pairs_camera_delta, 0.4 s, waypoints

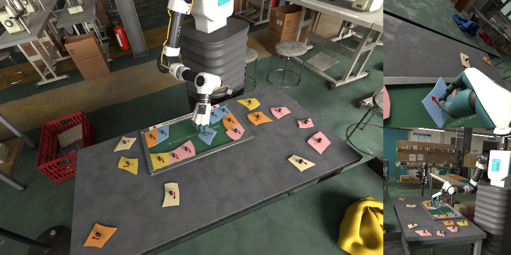R 67 19 890, 13 69 72, -28 72 -64, 1, tips 15 35 125, 16 58 126, 7 44 65, -10 41 58, -22 40 54. Base. Camera 737, -13 -68 -72

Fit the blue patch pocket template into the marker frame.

position x=-110 y=-37 z=+58 rotation rx=+3.6 ry=+16.2 rz=+17.2 grip=-1 thumb thumb_x=+1 thumb_y=+9 thumb_z=-2 index index_x=+1 index_y=-9 index_z=-3 middle middle_x=+0 middle_y=+0 middle_z=+0 ring ring_x=+0 ring_y=+0 ring_z=+0 little little_x=+0 little_y=+0 little_z=+0 | base forward=+0 left=+0 turn_left=+0.0
